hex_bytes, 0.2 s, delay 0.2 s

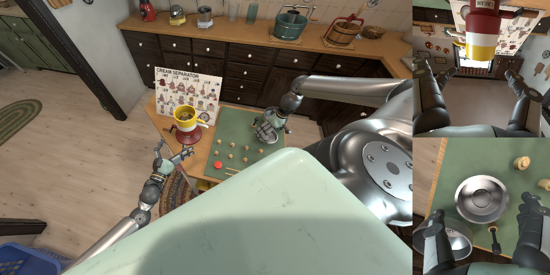R 372 659 459, 0 100 -1, -94 0 -34, 126, tips 0 -80 142, 23 78 144, 0 78 144, -23 79 144. L -160 571 324, 25 0 97, -97 1 25, 93, tips 0 56 145, 23 -99 132, 0 -54 146, -23 -99 133. Base. Head -29 57. Camera 740, 0 84 54, 100 0 0

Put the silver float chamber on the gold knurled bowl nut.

8047FE8B780080080000080080080080080080080080080080080080080080080080080080044E800800800800800800800800800800800800800800800800800
